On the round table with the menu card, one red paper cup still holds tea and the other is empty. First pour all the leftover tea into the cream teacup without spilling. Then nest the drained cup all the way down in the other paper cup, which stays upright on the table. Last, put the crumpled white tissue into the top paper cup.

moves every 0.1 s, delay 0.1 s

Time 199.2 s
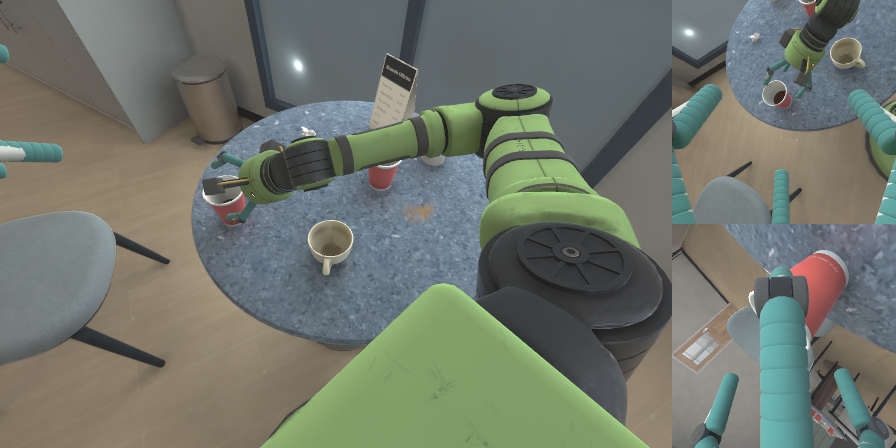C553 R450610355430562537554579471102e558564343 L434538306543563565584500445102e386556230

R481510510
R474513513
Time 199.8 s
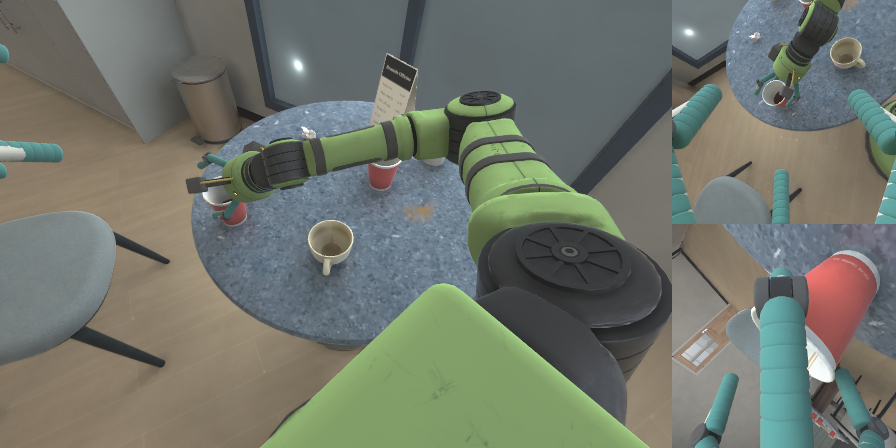C553 R439617360430562537554579471102e548570343 L434541305543563565583500445102e386558229

R492504504
hold
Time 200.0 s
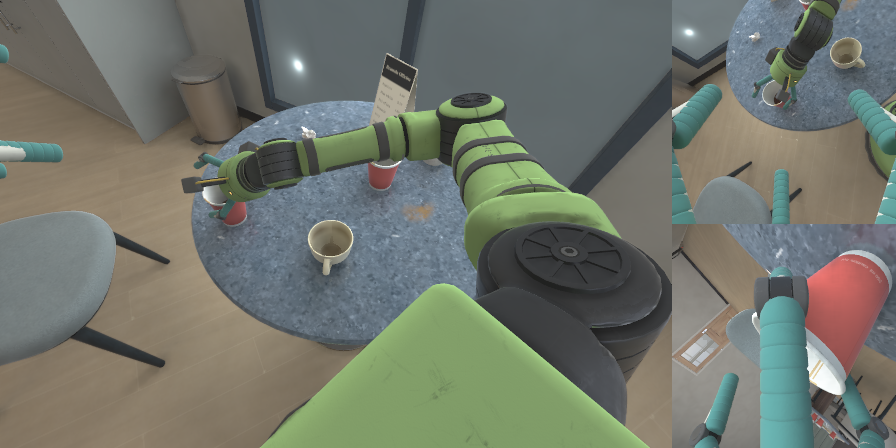C553 R438616362430562536554579471102e547568344 L434538306543563565584500445102e386556230

hold
hold
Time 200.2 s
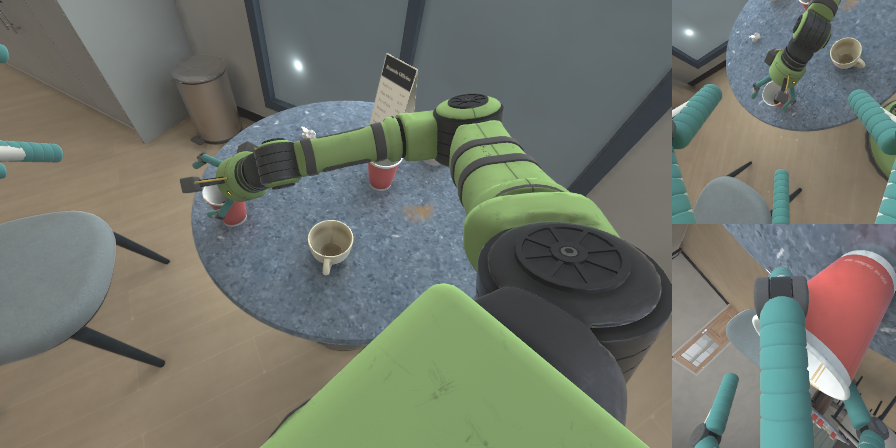C553 R437616362430562537554579471102e546568344 L434538306543563565584500445102e386556230

hold
R500500500500500500475
hold
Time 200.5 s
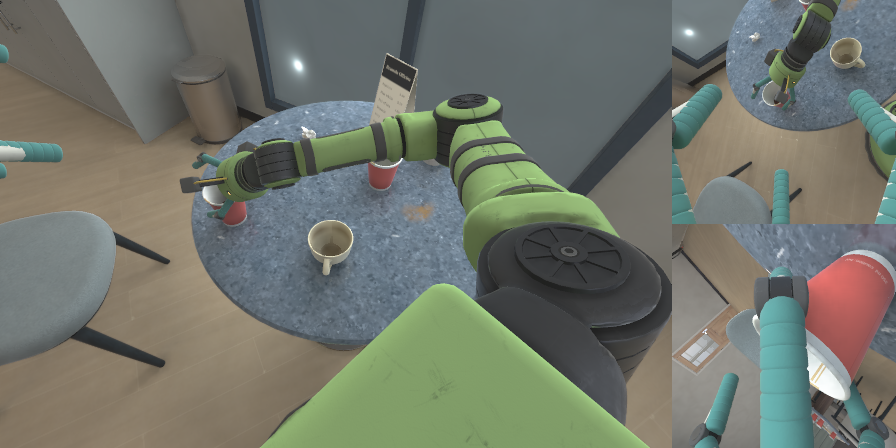C553 R437616362430562537554579471102e546568344 L434538306543563565584500445102e386556230

hold
hold
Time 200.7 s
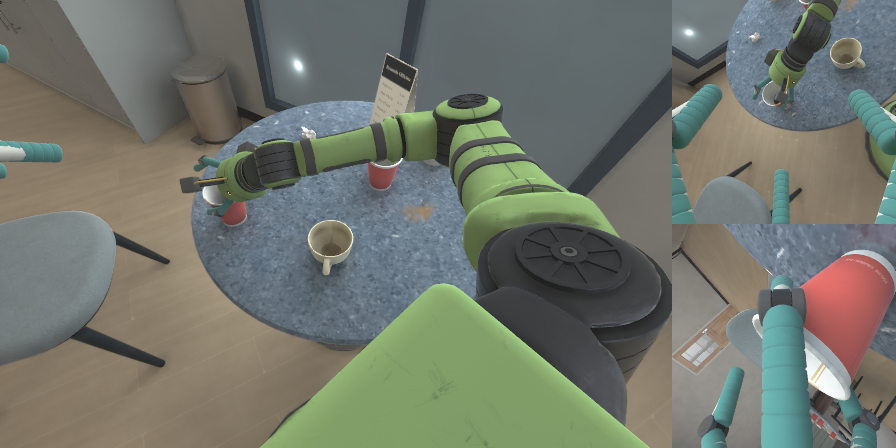C553 R437616362430562537554579471085e546568344 L434538306543563565584500445102e386556230

R500500500
hold
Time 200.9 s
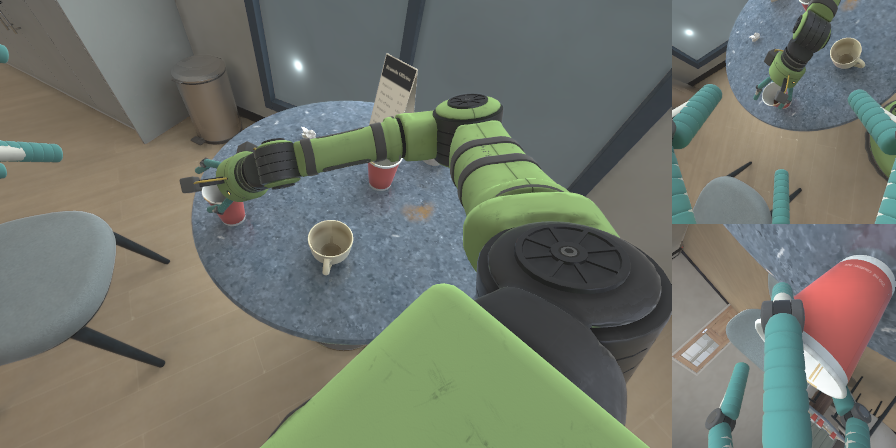C553 R437616362430562537554579471079e546568344 L434538306543563565584500445102e386556230

hold
hold
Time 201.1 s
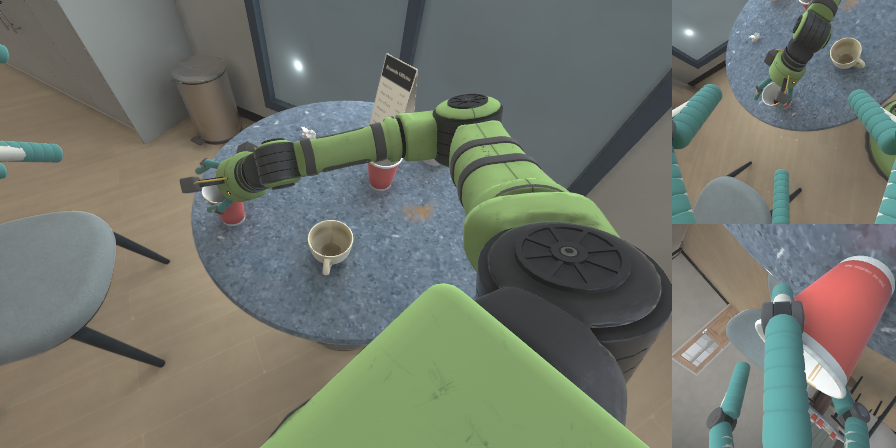C553 R437616362430562537554579471078e546568344 L434538306543563565584500445102e386556230

R501495500
R503489498
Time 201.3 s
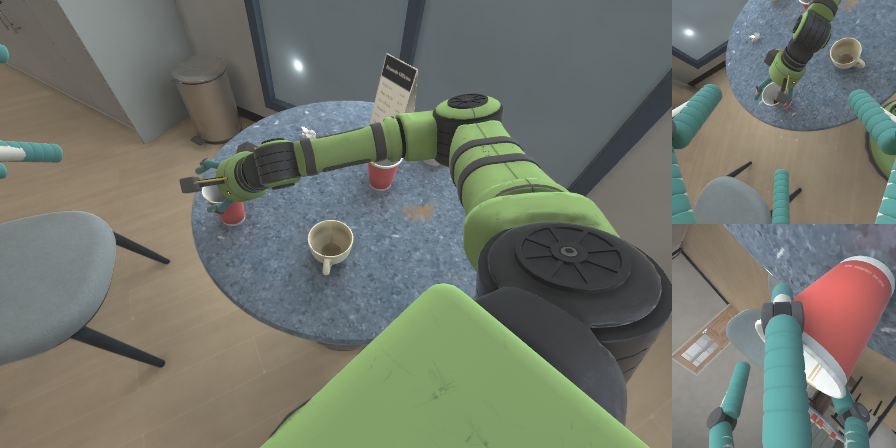C553 R437616362430562537554579471078e546568344 L434538306543563565584500445102e386556230

R511480494500499500500
R520474489499498499500e521482500
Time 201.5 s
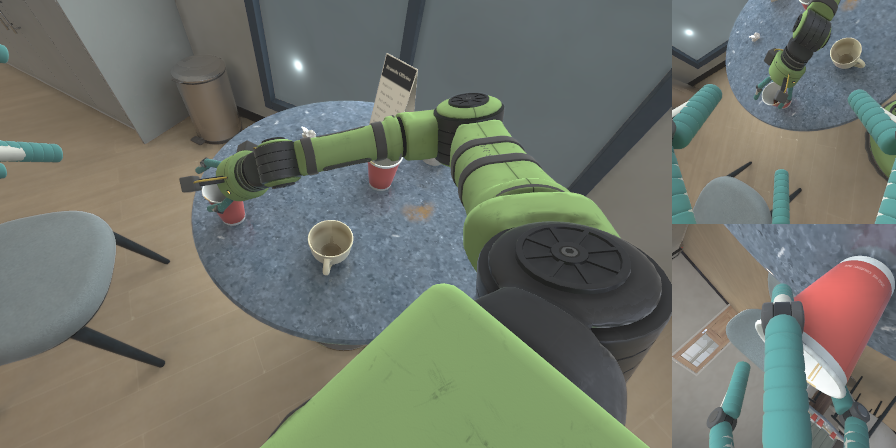C553 R437617361430562537554579471078e546570344 L433541305543563565583500445102e386558229

R532471483496495498500e533474498
R540471478493492496500
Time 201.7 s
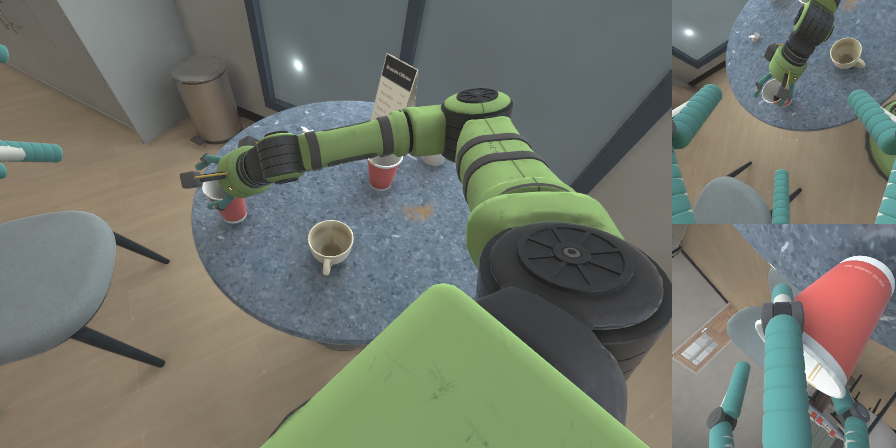C553 R443608358430562536555579472078e552563343 L437536304542563565584500446102e390553227

R546474474491490495500
R549476471490488494500
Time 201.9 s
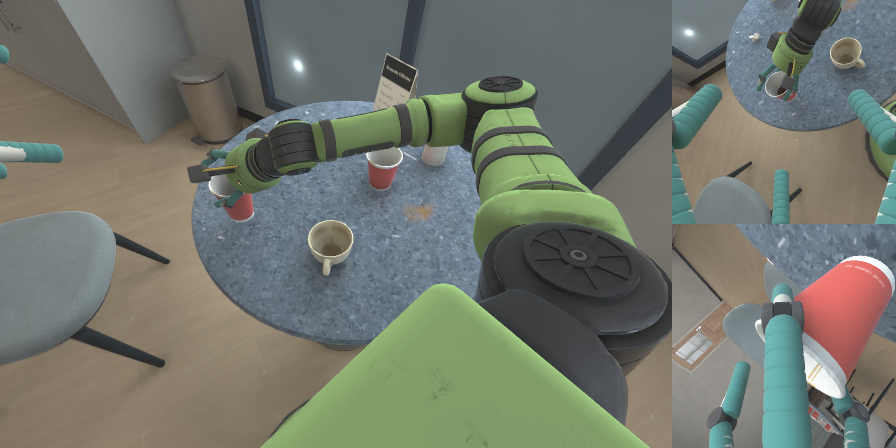C553 R448605356430565530558576471078e559558343 L434539306543563565584500445102e386556230

R551479470489487494500
R552481470488486494500
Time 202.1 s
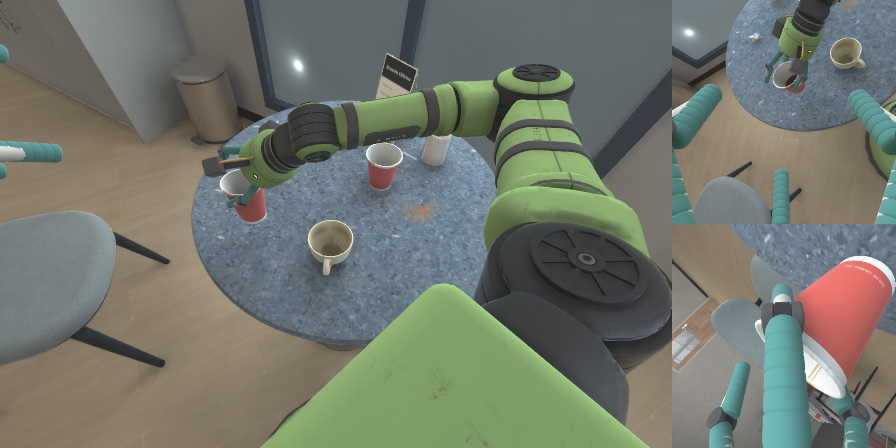C553 R454604352431568524561573471078e563558341 L433541305543563565583500445102e385558229

R553483470488486494500
R553484469488486493500
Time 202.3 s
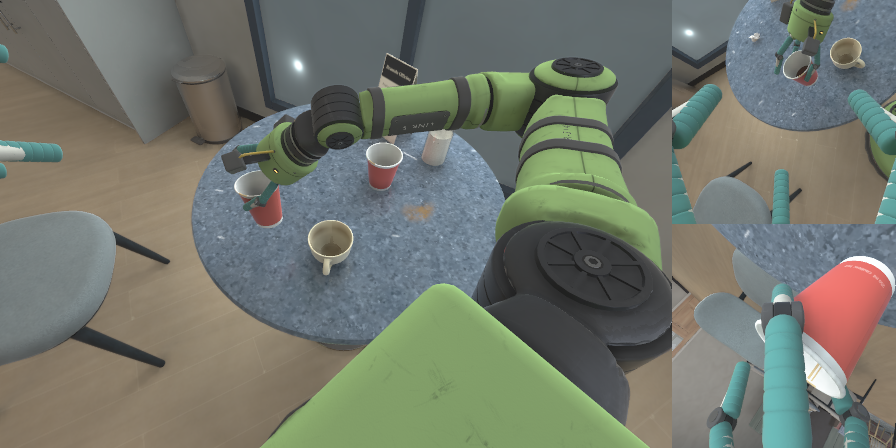C553 R464600346432572512567568471078e575554336 L433541305543562565583500445102e386558229

R553486468488486493500
R553487468488486494500
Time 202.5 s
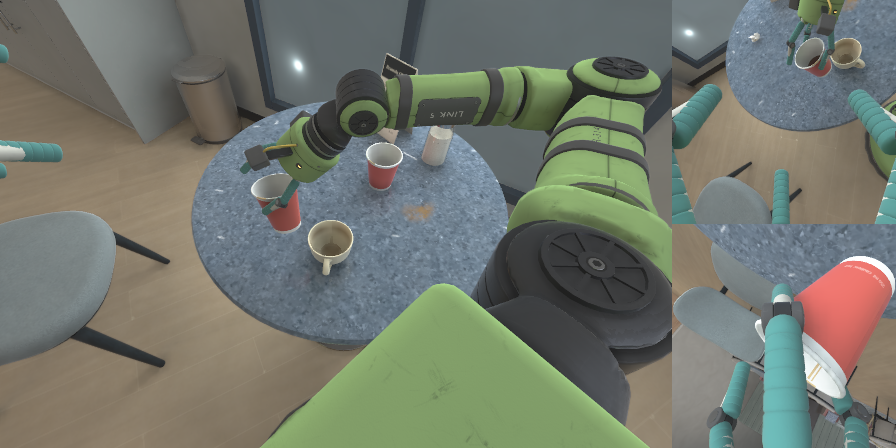C553 R473598342434575502572564472078e582553331 L433541305543563565583500445102e385558229

R554490468488486494500
R554492469489486494500
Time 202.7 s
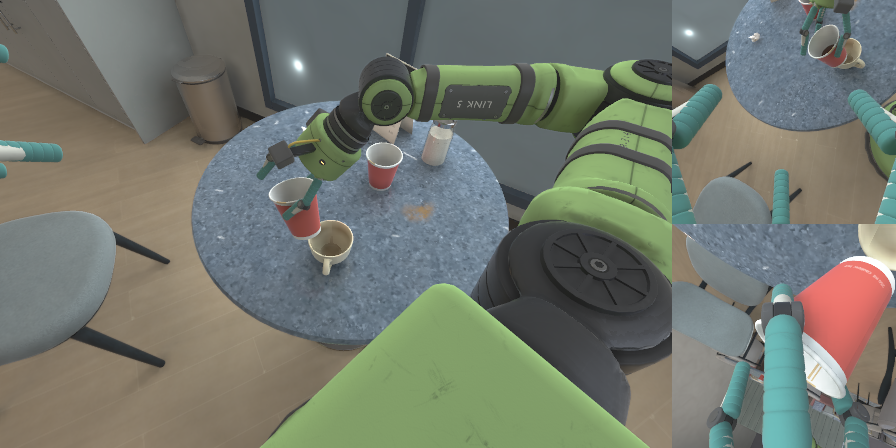C553 R482596336437577493576559473078e588552326 L433541305543563565583500445102e385558229

R550495471490488495500
R544499475491490495500
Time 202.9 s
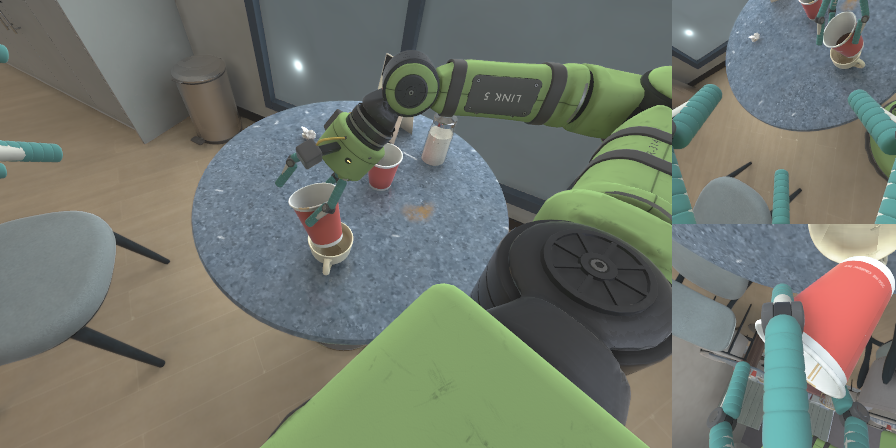C553 R491595331440579483580555476078e593551320 L434541305543563565583500445102e386558229

R532504482493492496500
R520507488
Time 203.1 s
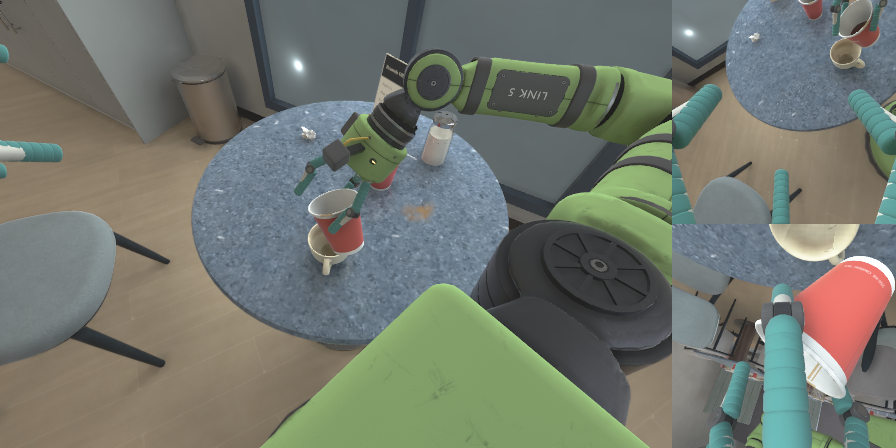C553 R497594327443579477582552477078e596551316 L433541305543563565583500445102e385558229

R510506494497497499500
hold
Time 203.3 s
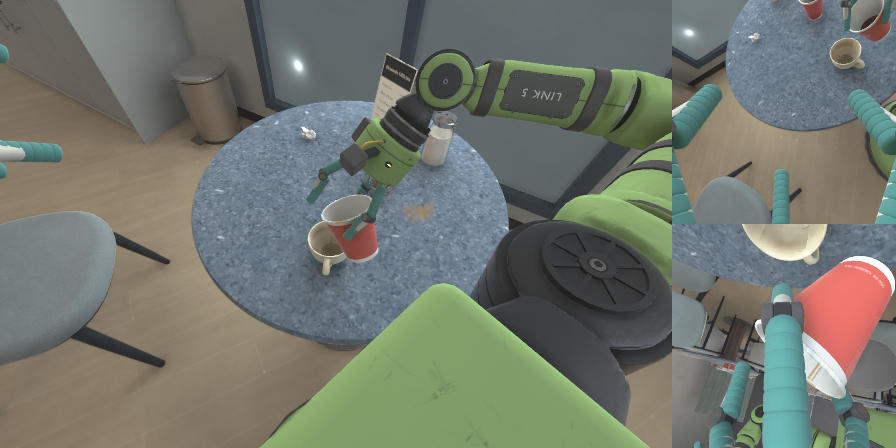C553 R500595326445579474583551479078e597551316 L433541305543563565583500445102e385558229

hold
hold
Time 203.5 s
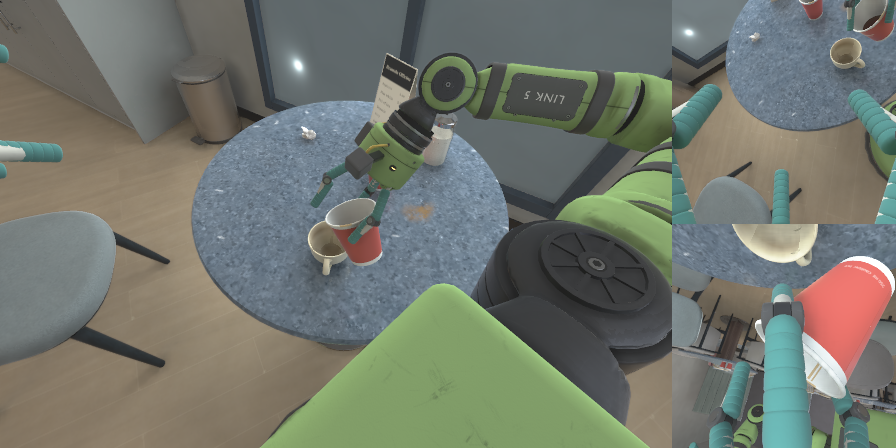C553 R501596325445579472584551479078e598550315 L433541305543563565583500445102e385558229

hold
R500504500499500498500
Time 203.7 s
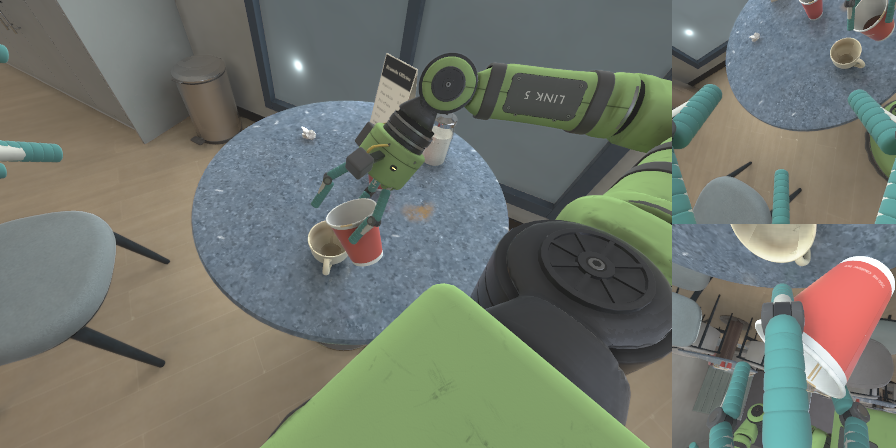C553 R501596325445579472584551479078e598550315 L433541305543563565583500445102e385558229

R499509500497502496500
R498517500493504493500
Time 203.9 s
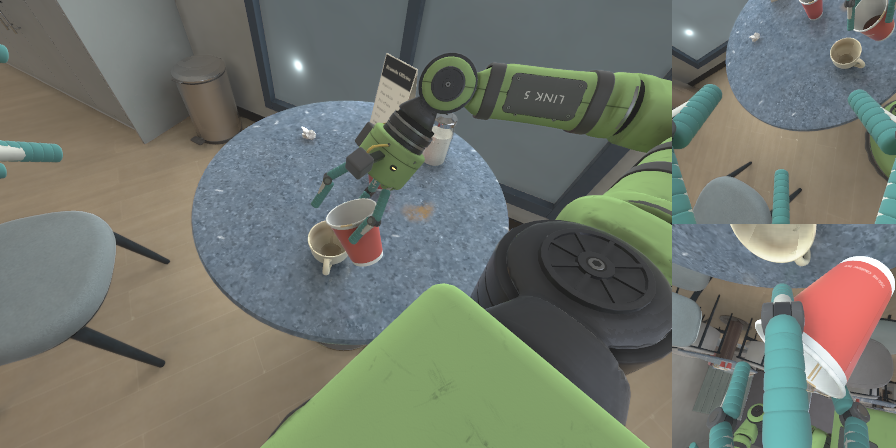C553 R501597325446579472584550479078e597551316 L433541305543563565583500445102e385558229

R498524500489506491500
R497529501486507488500
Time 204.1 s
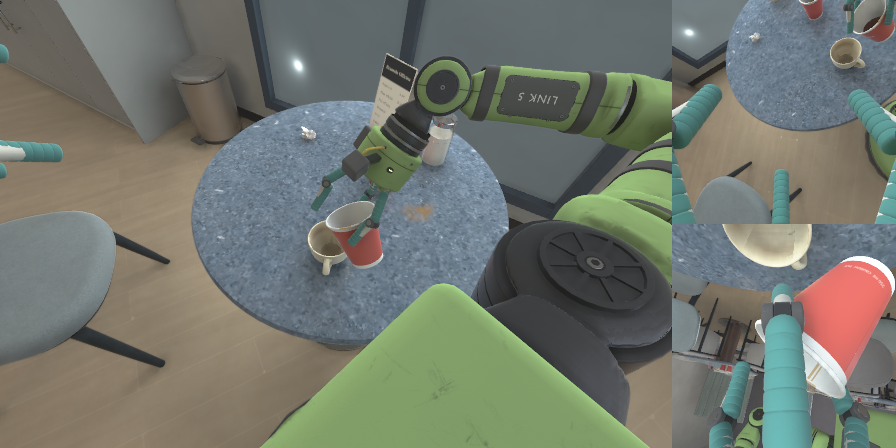C553 R501599325448580470585546475078e595551318 L433541305543563565583500445102e385558229

R496531501484508487500
R496528501484508487500
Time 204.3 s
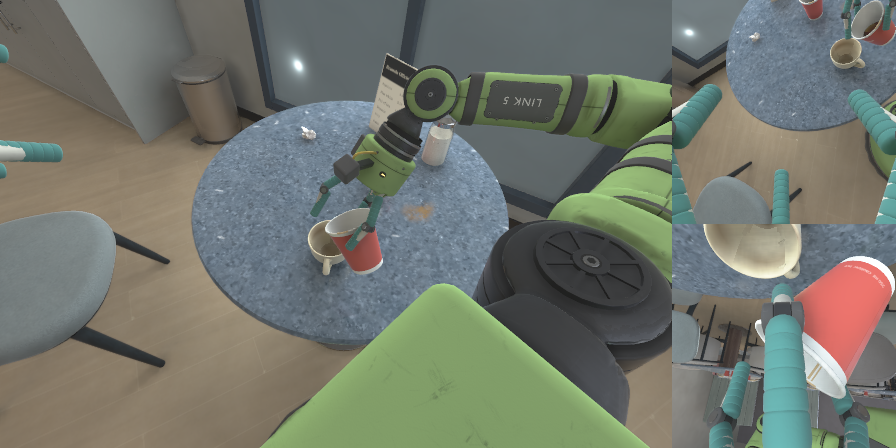C553 R501603325451580466586540469078e594551320 L433541305543563565583500445102e385558229

R496523501484508487500
R497516501486507489500
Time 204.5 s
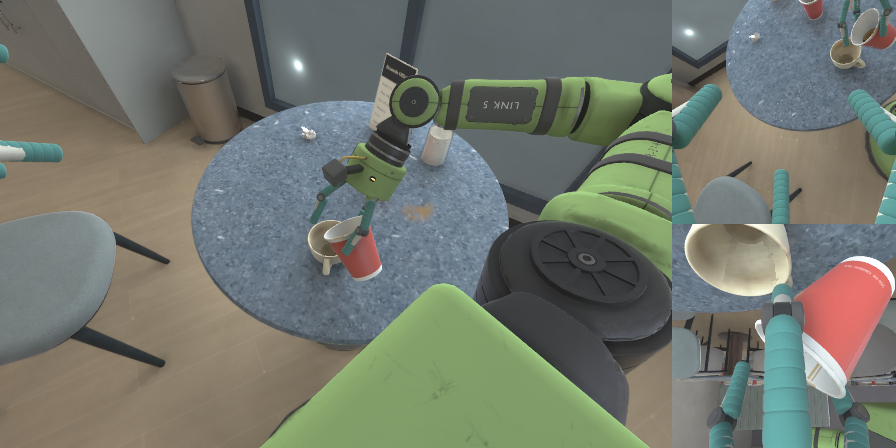C553 R500608325455581461588530462078e590552323 L433541305543563565583500445102e385558229

R497511501488506491500
R497507501490505493500
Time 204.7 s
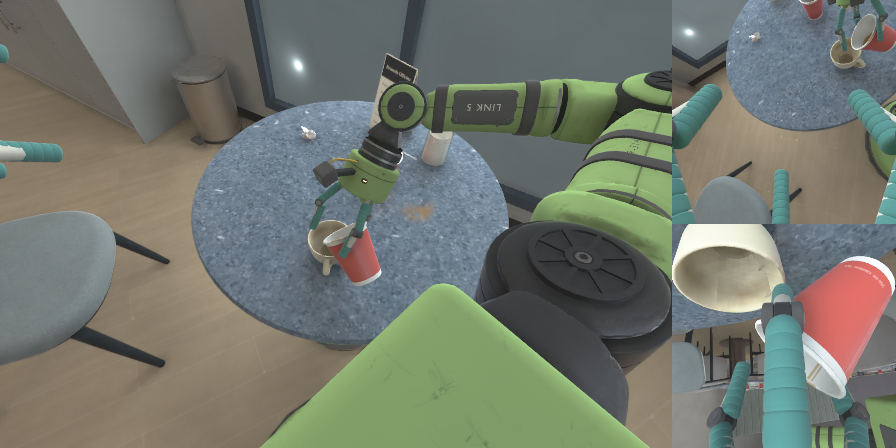C553 R499611325459580456588520456078e587554326 L433541305543563565583500445102e386558229

R498504501492504494500
R498502501493504495500
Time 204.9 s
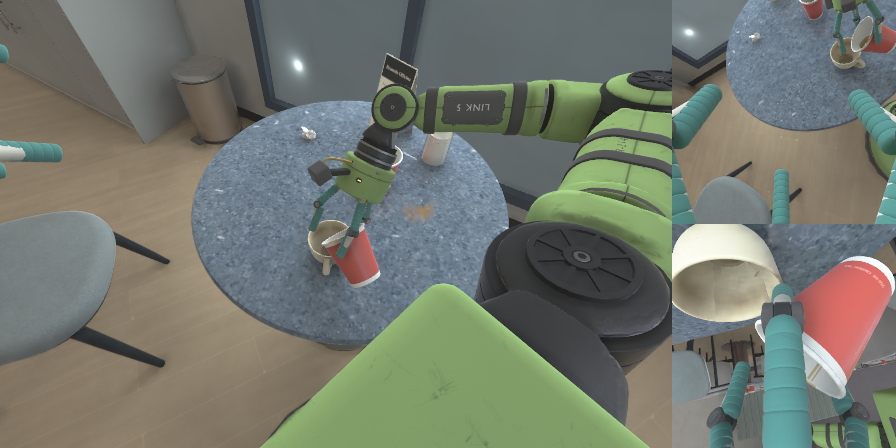C553 R499613326461579452587514453078e585555328 L433541305543563565583500445102e386558229

R499501501495503496500
R499501501496502497500
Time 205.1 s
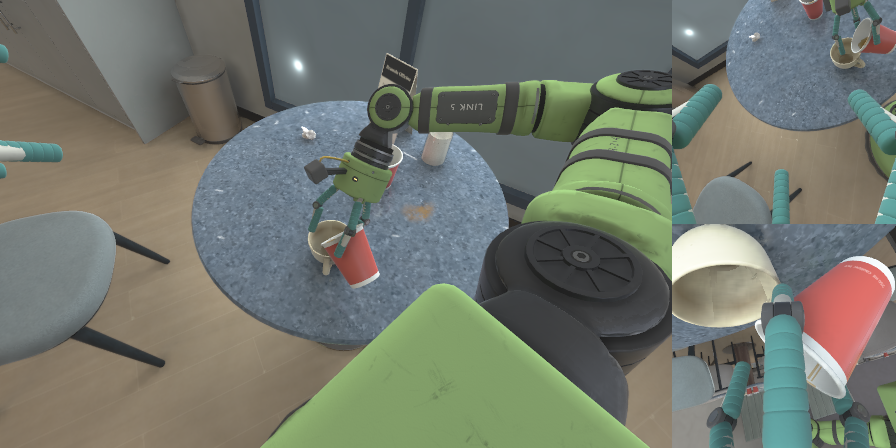C553 R499613326463578449586509450078e584555329 L433541305543563565583500445102e385558229

R499501500496502498500
R499501500496502498500
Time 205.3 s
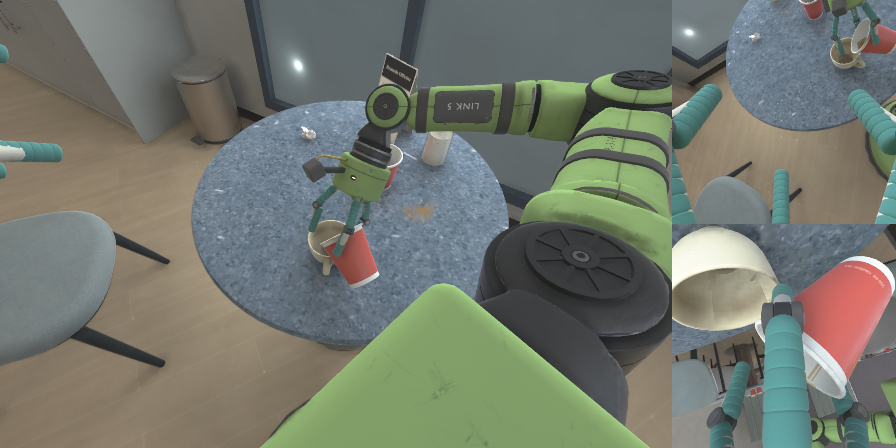C553 R498613326464577448586506449078e583556330 L433541305543563565583500445102e386558229

R499500501496502498500
R499500501497501498500
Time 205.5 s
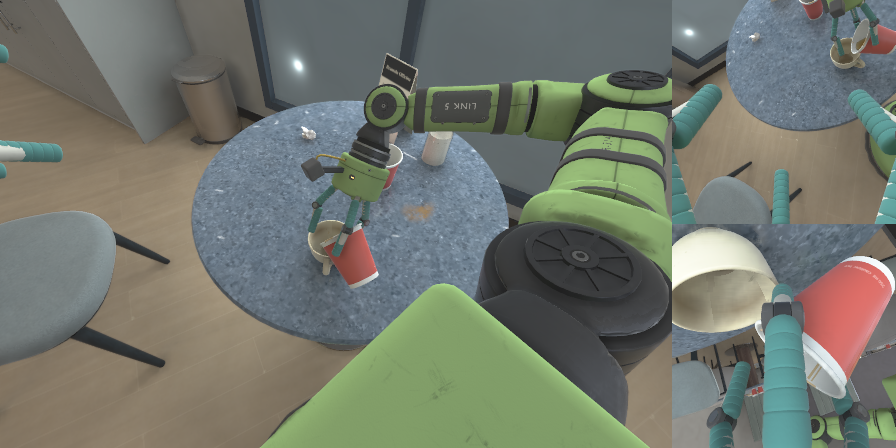C553 R498614326464576447585504448078e582556330 L433541305543563565583500445102e385558229

R499500501497501498500e497497504
R499500500497502498500
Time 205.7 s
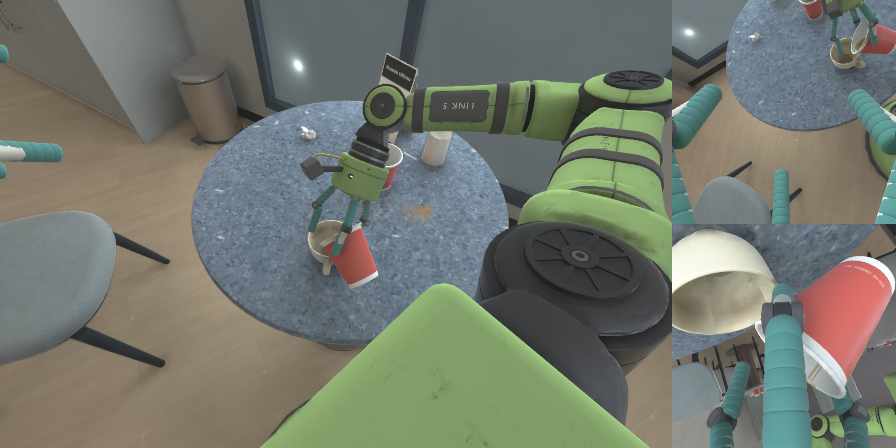C553 R498614326464576445585501447078e581556331 L433541305543563565583500445102e385558229

R499500501496502498500
R499500501496502498500
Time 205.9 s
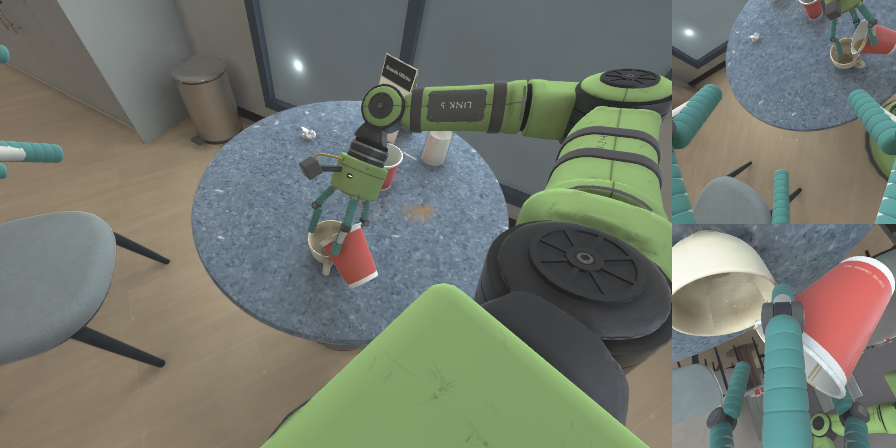C553 R498611327465575444584500446078e581553332 L434538306543563565584500445102e386556230

R499500501496501498500
R499500501496502498500
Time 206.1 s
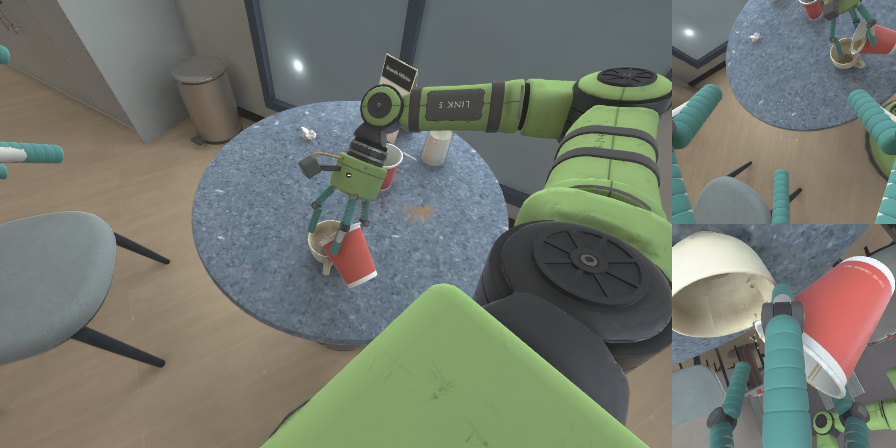C553 R498612327465574443584498445078e581553333 L434539306543563565584500445102e386556230

R499501501496502497500
R499501500495502497500
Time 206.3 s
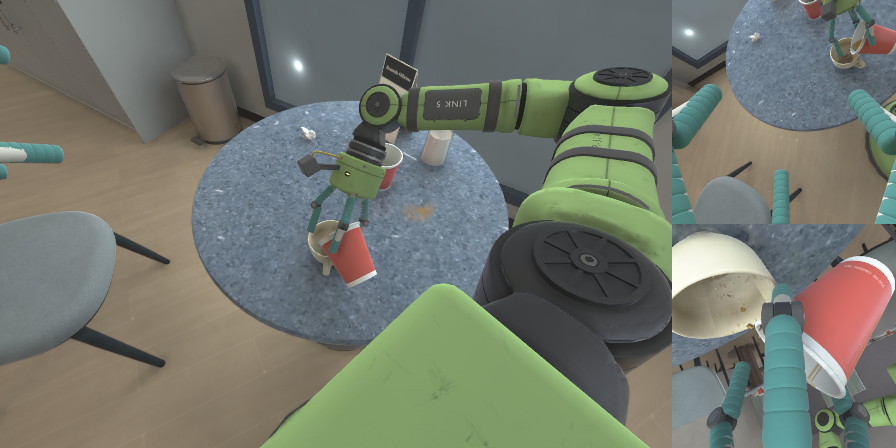C553 R498612327465573441583495445078e580554333 L434539306543563565584500445102e386556230

R499501501495502497500
R499500501494503497500
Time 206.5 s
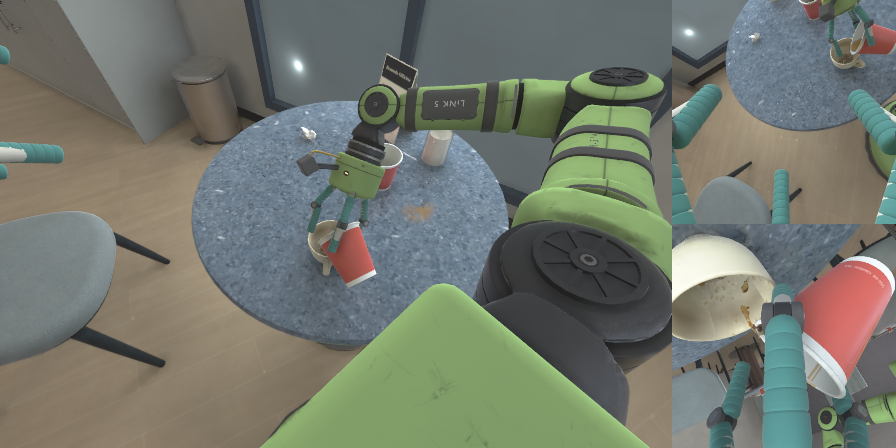C553 R498612327466572440582492444078e579554334 L434539306543563565584500445102e386556230

R499500501494503497500
R498500501493503497500
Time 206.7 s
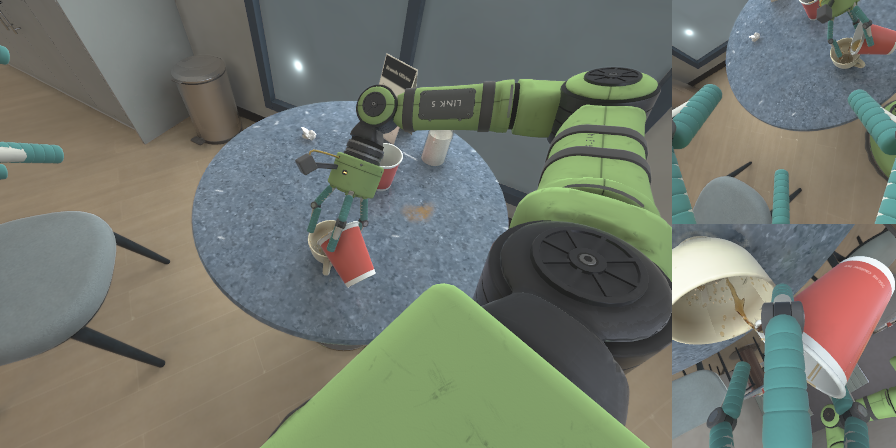C553 R497612328466571438581489443078e578554335 L434539306543563565584500445102e386556230

R498501501493503496500
R498501502493503496500
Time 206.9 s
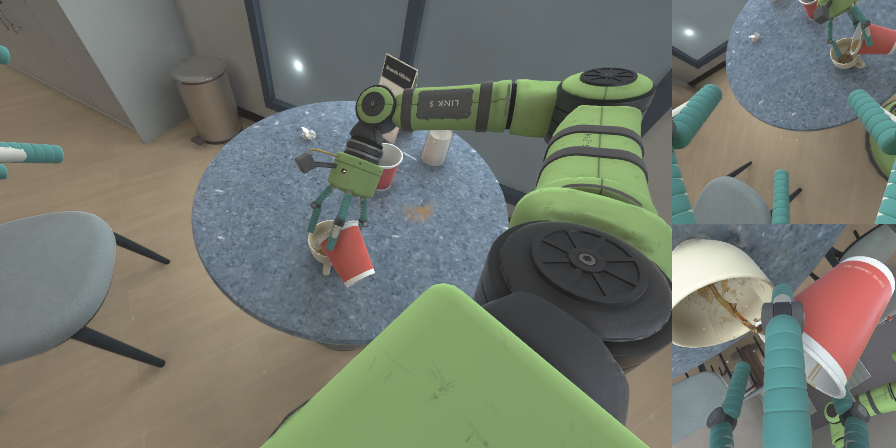C553 R497612328466569436580486442078e578554335 L434539306543563565584500445102e386556230

R498501502493503496500
R499501502493503497500
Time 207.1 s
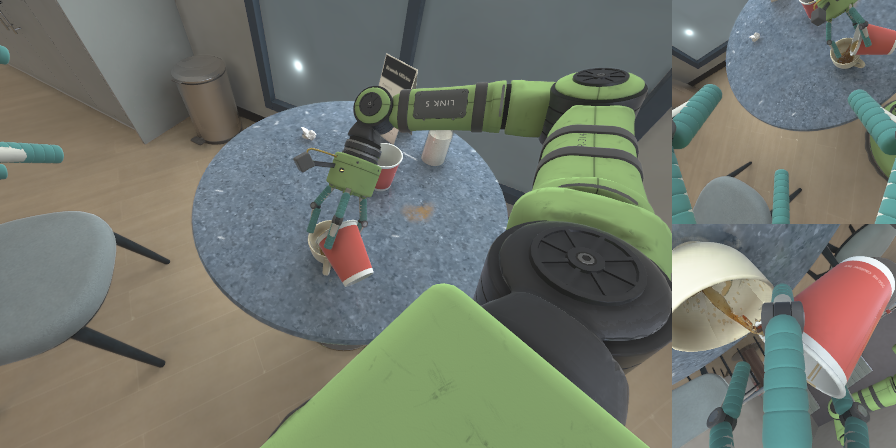C553 R497612328467567434579481441078e576555336 L434539306543563565584500445102e386556230

R498501502493503497500
R498501502493503497500
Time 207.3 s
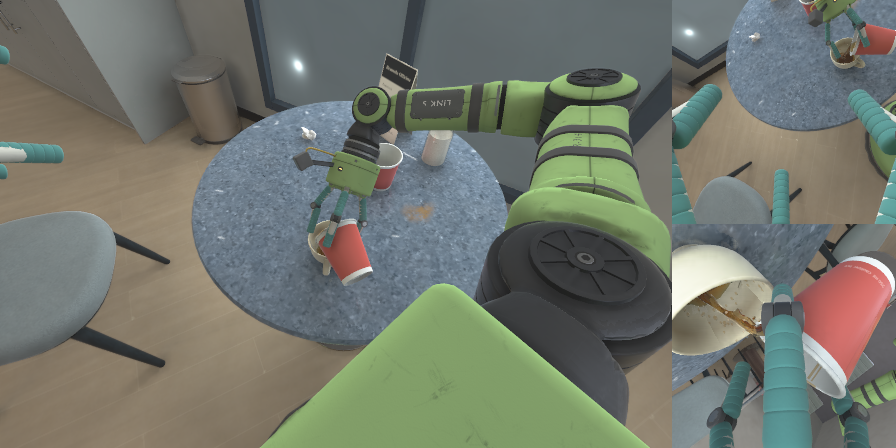C553 R497612328467565432577477441078e575556336 L434539306543563565584500445102e386556230

R498501502492503497500
R499501502492504497500
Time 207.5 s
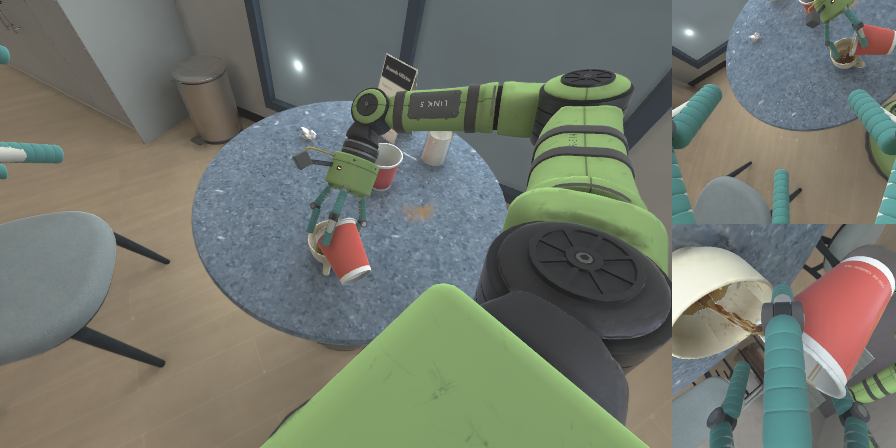C553 R496612329467563430576475440078e574556337 L434539306543563565584500445102e386556230

R499500502492504496500
R498500502491504496500
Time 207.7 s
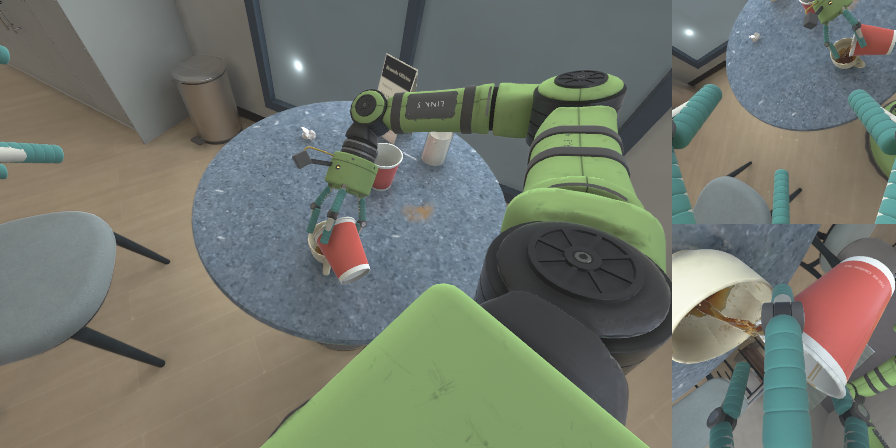C553 R496613329466560427574469440078e573557337 L434539306543563565584500445102e386556230

R498500503489504496500
R498500503487505495500
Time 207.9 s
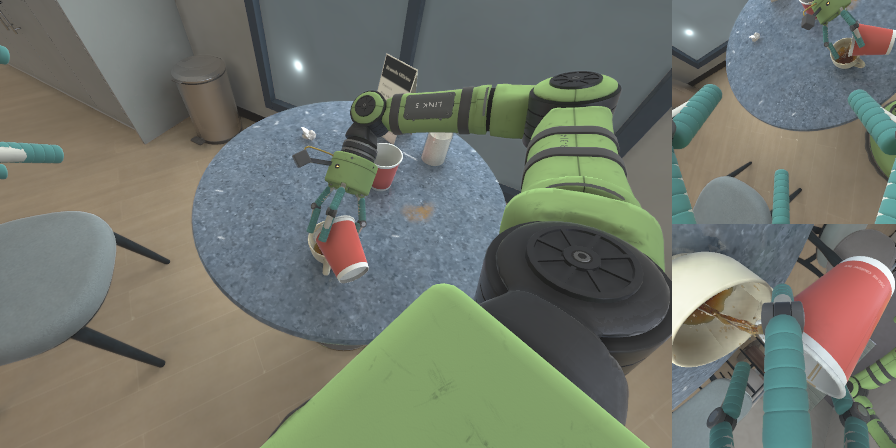C553 R496612329466557425572465440078e571557338 L434539306543563565584500445102e386556230

R497500504486506495500
R498499504487506496500
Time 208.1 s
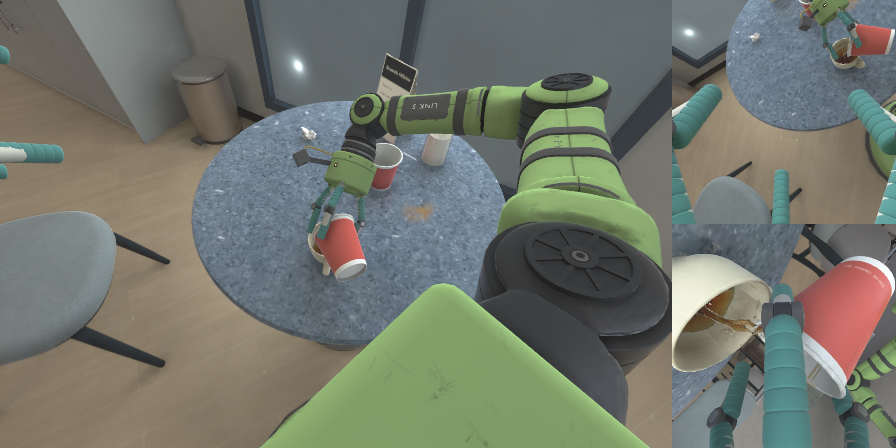C553 R495613330465554423570460441078e571558339 L434539306543563565584500445102e386556230

R498499503490504497500
R499499502494503498500
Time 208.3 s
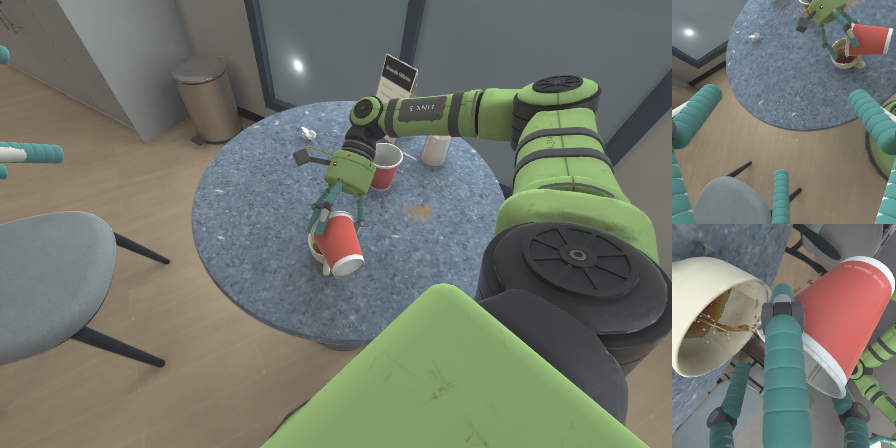C553 R495612331464547420566452442078e569560339 L434539306543563565584500445102e386556230

hold
hold
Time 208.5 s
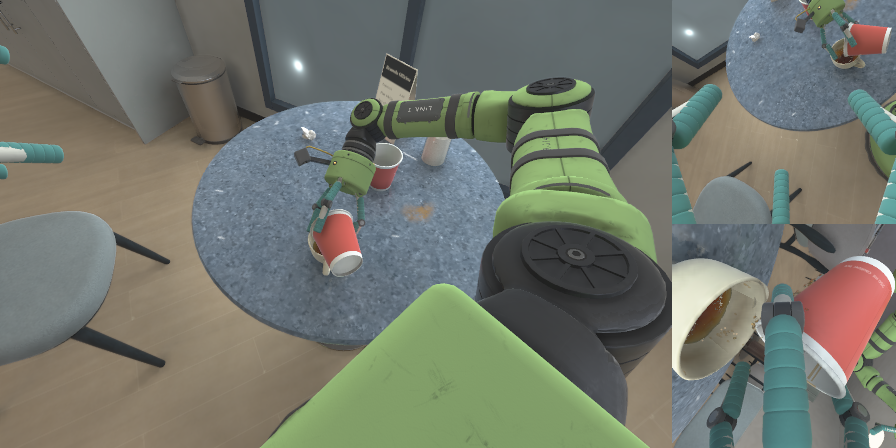C553 R495612331463545419565450443078e568560339 L434539306543563565584500445102e386556230

hold
hold
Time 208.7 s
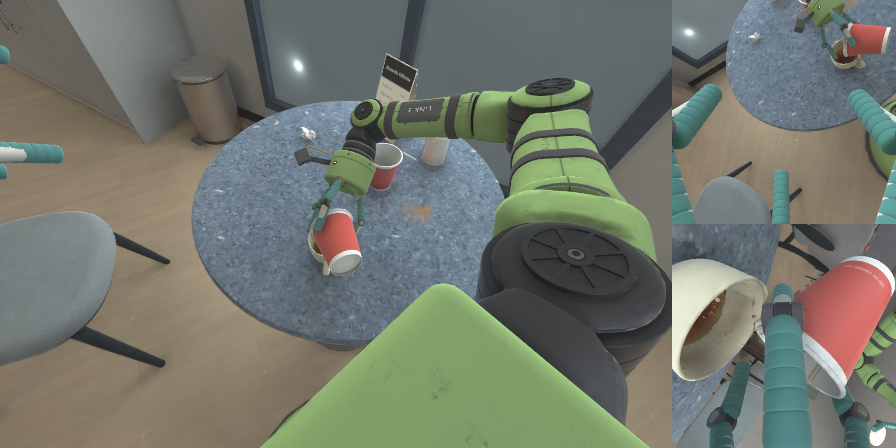C553 R495612331463545419564449443078e568560339 L434539306543563565584500445102e386556230

hold
hold
